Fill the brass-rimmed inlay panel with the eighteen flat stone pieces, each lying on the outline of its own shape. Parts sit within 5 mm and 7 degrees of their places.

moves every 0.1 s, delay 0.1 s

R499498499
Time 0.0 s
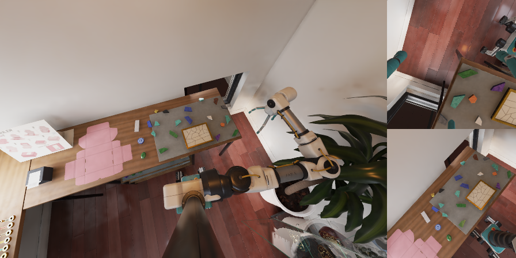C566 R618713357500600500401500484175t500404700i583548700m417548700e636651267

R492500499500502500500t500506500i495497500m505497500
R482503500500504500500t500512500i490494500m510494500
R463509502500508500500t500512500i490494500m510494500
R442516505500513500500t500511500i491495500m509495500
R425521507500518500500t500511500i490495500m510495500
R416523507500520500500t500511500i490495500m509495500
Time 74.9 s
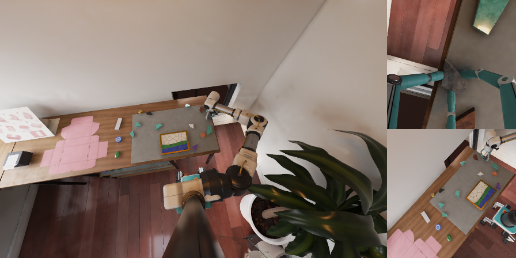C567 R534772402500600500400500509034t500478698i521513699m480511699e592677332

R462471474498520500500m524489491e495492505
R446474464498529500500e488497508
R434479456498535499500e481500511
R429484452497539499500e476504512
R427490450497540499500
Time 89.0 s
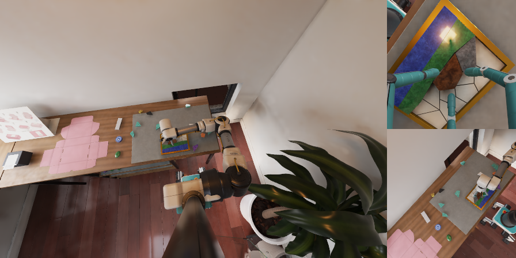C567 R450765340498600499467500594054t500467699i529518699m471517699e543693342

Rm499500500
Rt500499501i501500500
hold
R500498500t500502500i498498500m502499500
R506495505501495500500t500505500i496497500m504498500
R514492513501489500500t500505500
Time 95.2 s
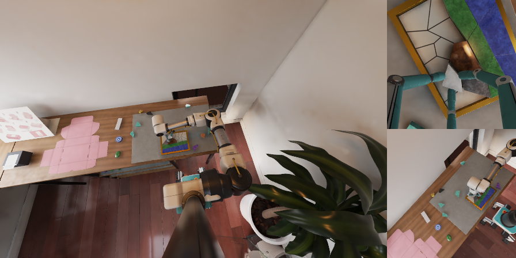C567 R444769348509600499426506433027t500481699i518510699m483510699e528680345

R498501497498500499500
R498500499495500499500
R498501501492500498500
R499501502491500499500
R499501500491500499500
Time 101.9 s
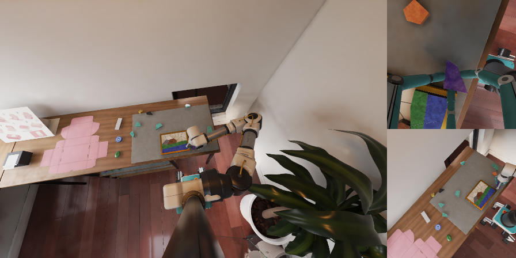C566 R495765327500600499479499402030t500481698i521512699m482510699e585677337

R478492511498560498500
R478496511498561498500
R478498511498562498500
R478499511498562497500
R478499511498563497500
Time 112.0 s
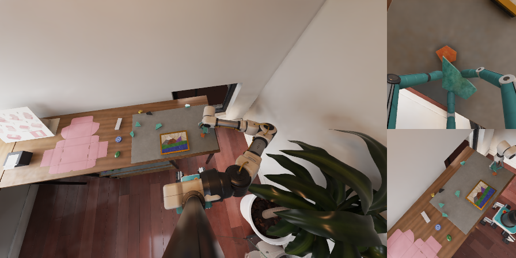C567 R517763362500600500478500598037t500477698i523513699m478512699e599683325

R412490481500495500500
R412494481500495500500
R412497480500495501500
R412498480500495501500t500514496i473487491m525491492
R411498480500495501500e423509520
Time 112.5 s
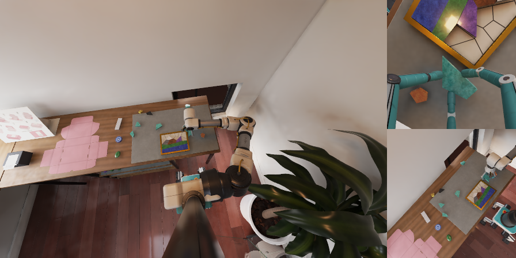C567 R484761355500600500471500596037t500477698i523513699m478512699e573689338

R411499480500495500500e420507516
R411501481501495500500e418505511
R411505480501495500500e417507504
R412508480501495501500e417506498
R414511481500495501500e419505493
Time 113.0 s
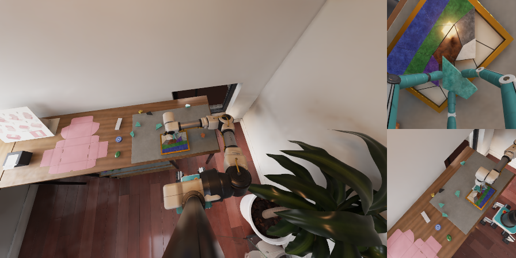C567 R451762349501600500465500594037t500477698i523513699m478513699e541691342

R427513484500496501500
R445515487
R467511491501498501500
R483506495i473487491m526492492
hold
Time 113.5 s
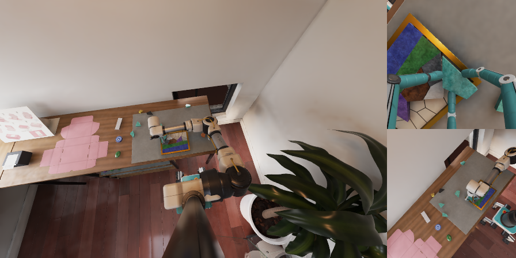C567 R431767345500600500461500592037t500477698i523513699m479513699e523693339

R498500499
hold
Rt500513497i472488490
hold
hold
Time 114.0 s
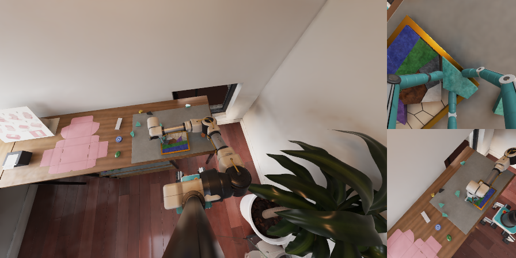C567 R430767345500600500461500592038t500478698i524514699m479514699e522693339

R500499499
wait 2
R502500498501501501500
R503501497
R503502497501501501500t501512497i471488490
R502503497501501501500
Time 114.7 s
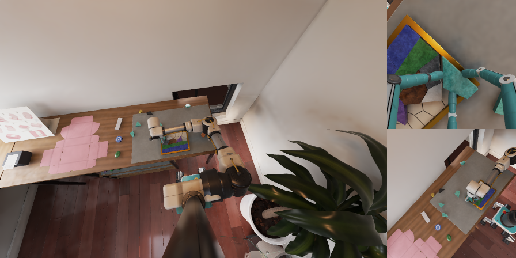C567 R431768345499600501462499592038t500478698i524514699m479514699e524694339

hold
R500502498
R500501498
R501500498
R500500499498500498500
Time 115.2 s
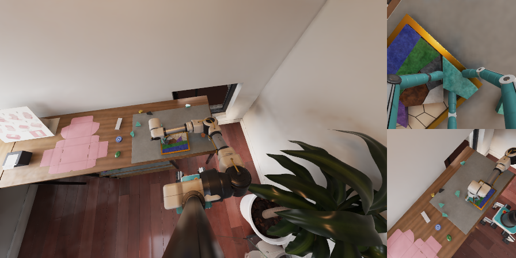C567 R431769344498600501462498593038t500478698i523514699m479514699e525695339

R499500500497500496500
R498501501495500494500t501511498i471489490
R497501501494500493500
R498501500494500493500
R499500498495500494500t501508497i478491493m520493494
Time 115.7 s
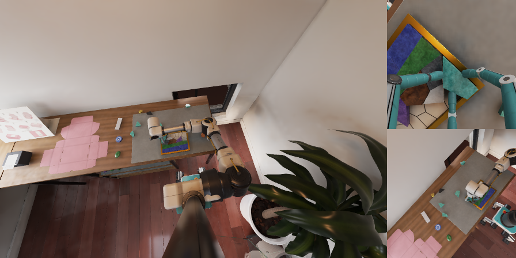C567 R432770344504600496463505593038t500478699i523514699m479514699e519693338

R500501498t500503499i492497498m507498498
Rt500499500i501500500m500501500
Rt500499500i501501500m499501500
Rt500498500i501501500m499501500
Rt500498500i502501500m499501500
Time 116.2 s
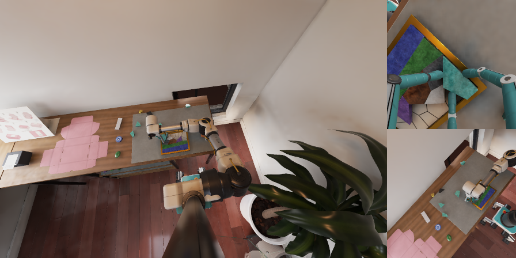C567 R432770344508599493463510592042t500476698i525515699m477515699e517693338

Rt500496500i503502500m497502500
Rt500497500i504502501
Ri504503501m499501500
Ri504503501
Ri504503501
Ri504503501m501499500
R499498499i504502501
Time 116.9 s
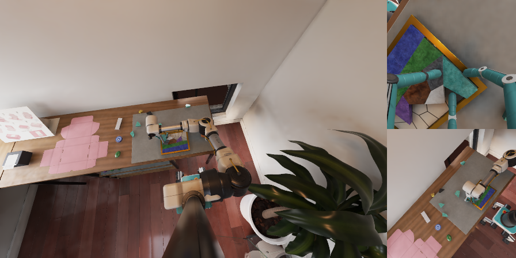C566 R432770344508599493463510592047t500472698i527516699m474516699e517693338

R499490499i505502501
R499482499i504502501
R500481499t500499500i500500499m499500500
R500487499t500498500i497498499
Rt500497501
Rm499500500
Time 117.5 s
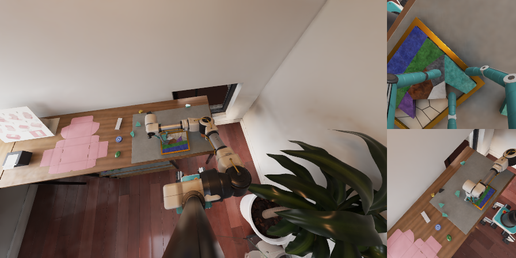C567 R432765344508599493463510592050t500470699i529517699m474516699e518691339

Ri499499500
hold
R501498499500499500500t500502500i498499500m501499500
R508492500500493500500t500503500i497498500m503498500
R519486501499484501500t500509498i489494498m511493498e520489510
R537485503498469503500t500502500i498499500m502499500
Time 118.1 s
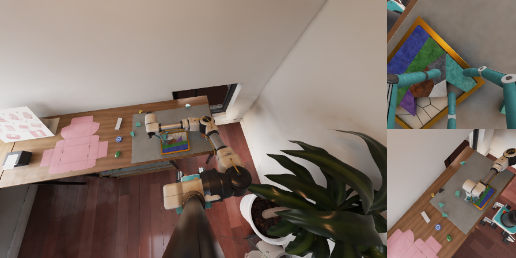C567 R434763344508599493458510590041t500473699i524514699m477513699e520690340

R553490506498455504500t500498501i501501501m497501501
R565495507497445505500i505503501
R571498507497440505500t500498500
R573498507497438505500
R573498507498438504500e576484502
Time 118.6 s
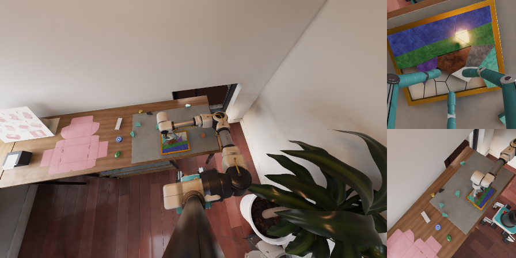C567 R457761347506600495410507543046t500471699i525515699m475514700e545686344

R572498507498438504500e575481498
R572499507499437504500e573478494
R572499507499437503500e574478489
R572500507499437503500
R572501507499437503500
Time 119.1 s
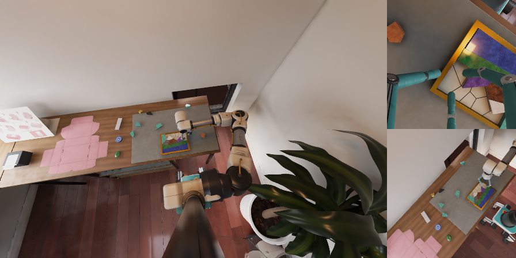C567 R484761350503600498407502463046t500471699i525515699m475514700e573678342

R572505507500437503500
R572509507500437502500
R570513507501439502500
R559516506501448501500
R545517504501460501500
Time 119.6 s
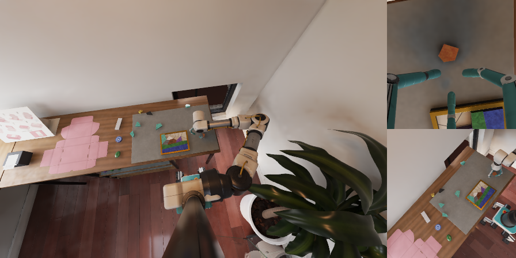C567 R511765354501600499462500407046t500471699i525515699m475514700e597673331

R527513502501475500500
R513507501
hold
R501500499
hold
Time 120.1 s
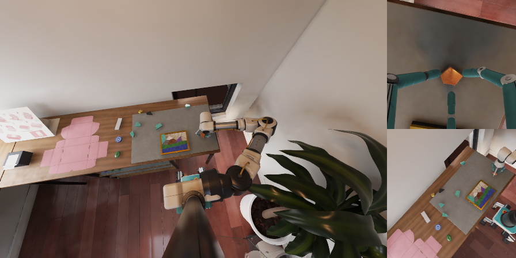C567 R518768354500600500483500401046t500471699i525515699m475514700e601673327

R499499499500500500500
R499499499
R499500499
R498507499
R497513499t500502500i498499500m502499500
R497517499t500504499i495497499m506497499
R498515499t500502500i499499500m502499500
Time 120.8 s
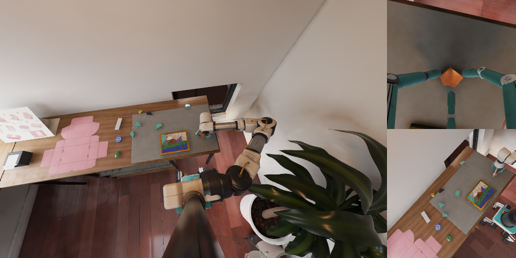C567 R517772355500600500483500401042t500473699i524514699m477513699e601675327

R499510499t500504500i496498500m504498500
Ri497498501m504498501
Rt500504500m504498500
Rt500504500i501500500m501500500
Rt500503499i495497498m506497498
Rt500509497i486493495m514492495
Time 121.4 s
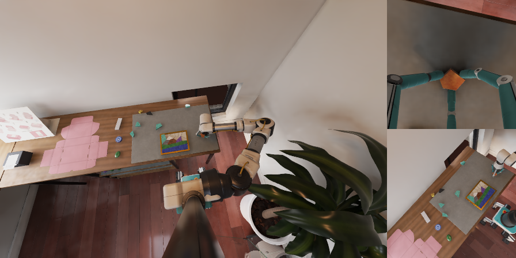C567 R517774355500600500483500401034t500477699i521512700m480512700e600676327

Rt500514495i478488492m521487492
R499498498t500515495i478489492m522487491
R499490499t500514496i479489493m522487492e503492500
R498481499500501500500
R491473498500507500500i479490493
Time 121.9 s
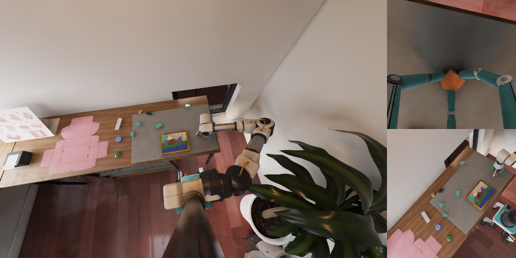C567 R517773354500600500483500401030t500479698i519510699m481511699e601675327

R481470497500516500500
R465471494500530500500
R449475494500543500500
R439483492500552500500
R434490492500557500500e448514526
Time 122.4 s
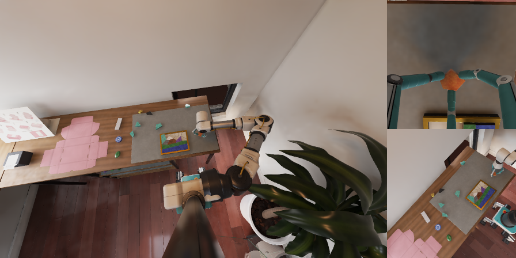C566 R507763354500600500453500412030t500479698i519511699m481511699e592674334

R432495491500559500500
R432498490500560500500
R432499490500560500500
R432500490500561500500i479491493m523488491
R432503491500561501500
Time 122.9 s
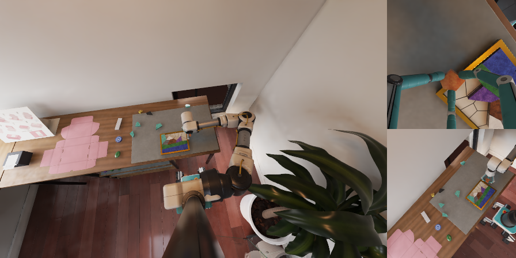C567 R482762351501600500405501470030t500479698i519511699m481511699e569682342

R434507491500559501500
R444512492501550501500
R458514493501538500500
R474511495501524500500
hold
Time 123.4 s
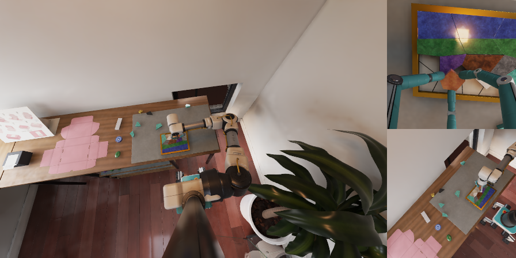C567 R461766348500600500407500536030t500479698i519511699m481511699e551691342

hold
Ri478492493m522488492
R499500499
hold
hold
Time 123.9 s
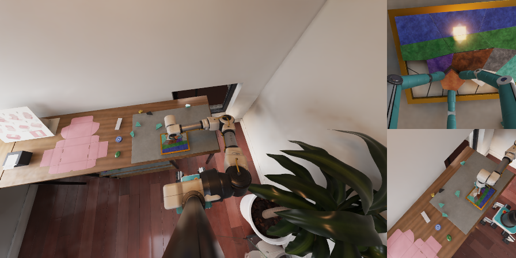C567 R459767348500600500410500543030t500480698i518512699m481511699e550692342

R500501498
R500503498500499501500
R500504498
R500504498e503499500
hold
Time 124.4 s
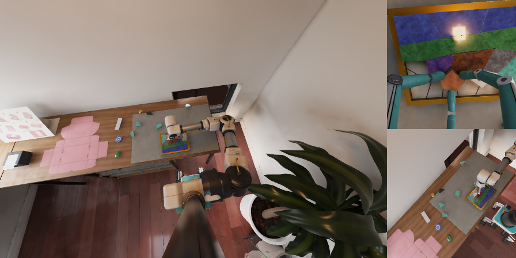C567 R459769348499600500409499542030t500480698i518512699m481511699e551692342

R499501497t500512497m523489492
R499500496
Rt500509497i484493495m518492494
R499500496t500503499i494498498m506497498
Rt500499500i500501500m499500500
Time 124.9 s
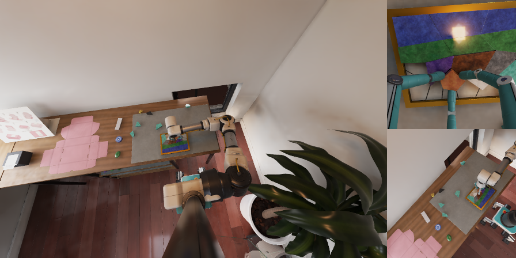C567 R459769347499600500409499542031t500479698i519512699m480512699e551692342

Rt500499500i501501500m499500500
Rt500498500i501501500m499500500
Rt500498500i502501500m499501500
Rt500498500m499501500
Ri502501500m498502500
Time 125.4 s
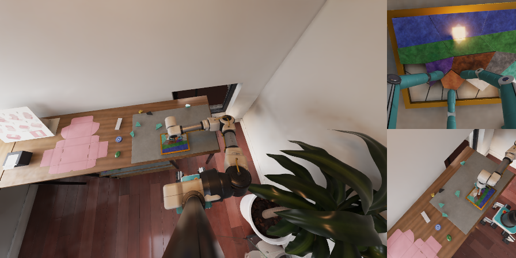C567 R459769347499600500409499542037t500476698i521513699m478513700e551692342

Rt500498501m498501500
Rt500498501i502500500
R499498499t500498501
R499489499
R499481499t500499500
R499481499t500499500
R499487499
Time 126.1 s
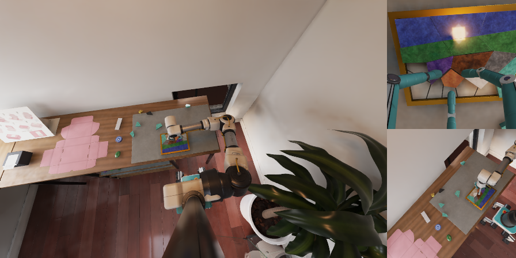C567 R458765347499600500409499542042t500473699i524514699m476514700e551691342

hold
hold
hold
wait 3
Re502501501
R500498499e502503502
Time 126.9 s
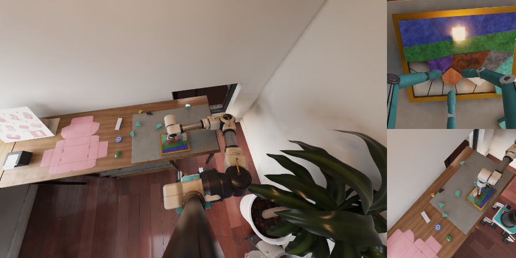C567 R458764347499600500409499542042t500473699i524514699m476514700e551690343

Re502505502
Re501506503
Re501507503
Re501509503
Re501510504
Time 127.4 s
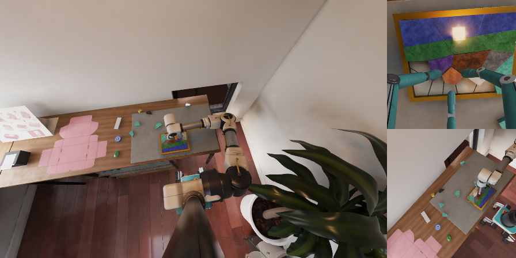C567 R459759346499600500409499542042t500473699i524514699m476514700e551688343

Re500511505
Re500512505
Re500513506
R499498499e500514506
Re500515507
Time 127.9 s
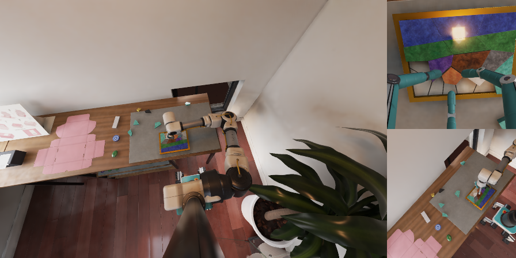C567 R459750345499600500409499542042t500473699i524514699m476514700e551684344

Re499516507
Re499517507
Re498517507
Re498517507
Re498516508
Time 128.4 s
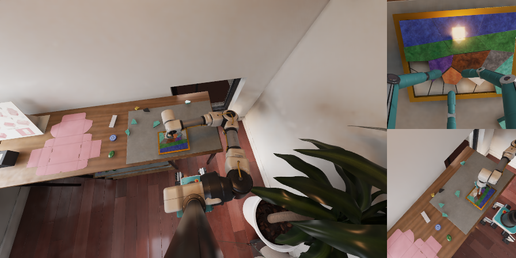C567 R460739341499600500409499542042t500473699i524514699m476514700e551679343

Re498516508
Re498516509
Re497517509
Re497517509
R499499498e496517509
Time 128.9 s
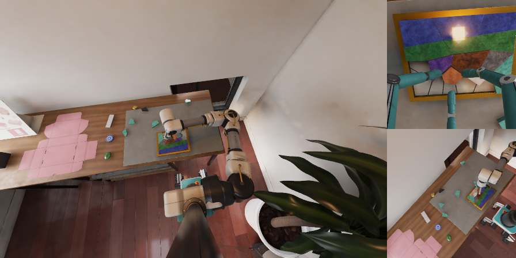C567 R460728335499600500409499542042t500473699i524514699m476514700e551674340

Re496516509
Re496516510
Re496516511
R499500499e495517511
Re495517511
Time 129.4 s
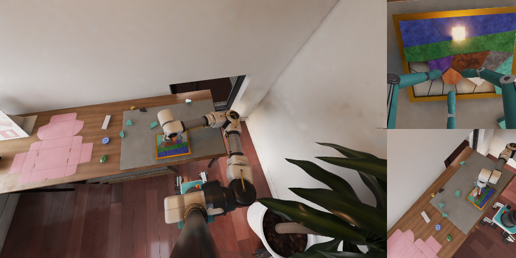C567 R462717327499600500409499542042t500473699i524514699m476514700e550669335

Re495517511
Re495515510
Re496513509
Re497511508
Re498509507
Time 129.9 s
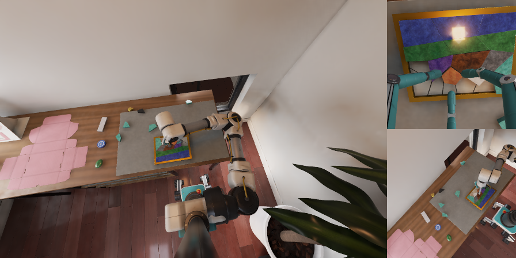C567 R463707317499600500409499542042t500473699i524514699m476514700e550664329

hold
R499501499e499507504
Re500506503
hold
hold
